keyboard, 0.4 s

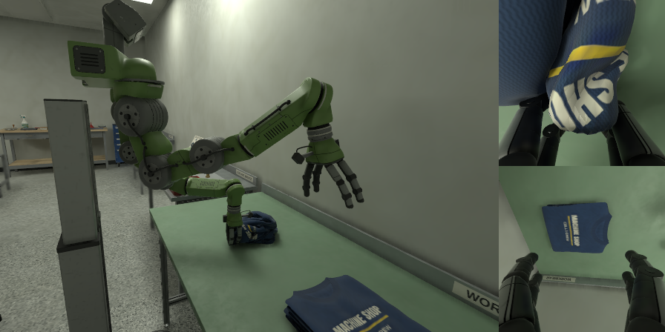R 217 214 643, 26 97 0, -47 13 87, 126, tips 18 -74 147, 18 74 147, -18 74 147, -18 -74 147. L -56 601 1089, 0 100 1, 32 1 -95, 4, tips 19 -1 146, 18 -21 145, -18 -1 146, -18 7 146. Base. Camera 1435, 1 22 98, 100 -3 0

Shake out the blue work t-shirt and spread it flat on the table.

L> a4 r28 s1 x4
